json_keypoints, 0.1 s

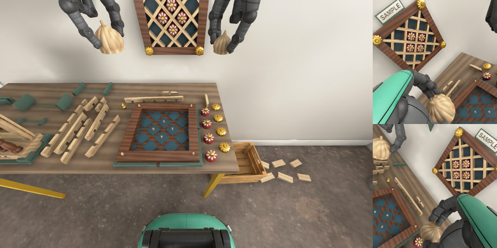R 483 -79 329, -2 15 -99, 86 50 6, 31, tips 15 23 124, 23 69 125, 6 70 125, -10 43 56, -22 42 50. L 488 166 339, -1 -15 -99, -94 35 -4, 45, tips 15 -15 124, 23 -75 125, 7 -76 125, -10 -43 56, -22 -42 51. Base. Head 0 38. Camera 181 0 423, 63 0 -78, 0 -100 0
{"right": {"points": [485.5, -96.6, 447.3, 461.0, -91.8, 327.1, 505.3, -66.0, 330.1], "thumb": [15.0, 23.1, 124.4], "index": [23.2, 68.9, 125.2], "middle": [5.7, 69.7, 125.1], "ring": [-10.0, 43.2, 55.5], "little": [-22.0, 41.9, 50.4]}, "left": {"points": [489.8, 183.6, 457.6, 457.6, 177.0, 337.7, 518.9, 154.4, 340.3], "thumb": [15.2, -15.1, 124.4], "index": [23.5, -75.0, 125.5], "middle": [6.6, -75.8, 125.1], "ring": [-10.1, -43.1, 55.5], "little": [-21.9, -41.7, 51.1]}, "base": [0.0, 0.0, 0.000], "head": [0.000, 0.668]}

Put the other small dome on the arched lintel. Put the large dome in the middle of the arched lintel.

{"right": {"points": [485.3, -96.6, 447.4, 467.4, -88.1, 327.6, 498.9, -69.8, 329.8], "thumb": [16.3, 38.5, 120.5], "index": [22.7, 62.3, 123.1], "middle": [5.6, 61.6, 122.4], "ring": [-10.3, 42.6, 55.7], "little": [-21.4, 41.5, 50.6]}, "left": {"points": [489.8, 183.4, 457.8, 464.5, 174.3, 338.2, 512.0, 156.7, 340.2], "thumb": [16.1, -31.4, 122.0], "index": [22.5, -66.6, 124.2], "middle": [6.5, -67.6, 123.1], "ring": [-10.2, -43.4, 55.3], "little": [-21.5, -41.7, 51.1]}, "base": [-0.1, 2.4, 0.000], "head": [0.003, 0.667]}
